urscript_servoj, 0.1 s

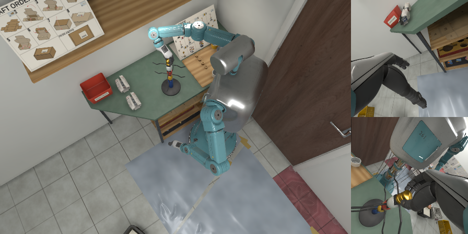R joints 90 4 -82 42 115 -111 -115, 475 -69 1165, 0 -1 -100, -93 36 -1, 25, tips 15 28 124, 24 68 125, 6 68 126. L joints -45 40 -5 108 -5 -22 44, 189 360 800, 0 0 -100, -100 0 0, 96, tips 15 12 123, 21 -106 124, 4 -106 125. Torso joints 456. Base. Camera -52 740 2586, 19 -31 -93, -89 -46 -3
servoj([1.5680, 0.0767, -1.4341, 0.7268, 2.0151, -1.9457, -2.0052]) # right
rq_move(188) # right
set_thumb([0.015, 0.028, 0.124]) # right
set_index([0.024, 0.068, 0.125]) # right
set_middle([0.006, 0.068, 0.126]) # right
servoj([-0.7933, 0.6909, -0.0915, 1.8812, -0.0842, -0.3855, 0.7734]) # left
rq_move(0) # left
set_thumb([0.015, 0.012, 0.123]) # left
set_index([0.021, -0.106, 0.124]) # left
set_middle([0.004, -0.106, 0.125]) # left
set_torso([0.456])
set_base([0.000, 0.000, 0.0000])

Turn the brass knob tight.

servoj([1.5618, 0.1119, -1.4228, 0.7811, 2.0200, -1.9100, -1.9416]) # right
rq_move(229) # right
set_thumb([0.017, 0.044, 0.119]) # right
set_index([0.023, 0.061, 0.123]) # right
set_middle([0.006, 0.059, 0.122]) # right
servoj([-0.7942, 0.6895, -0.0911, 1.8829, -0.0858, -0.3867, 0.7731]) # left
set_base([0.000, 0.000, -0.0002])
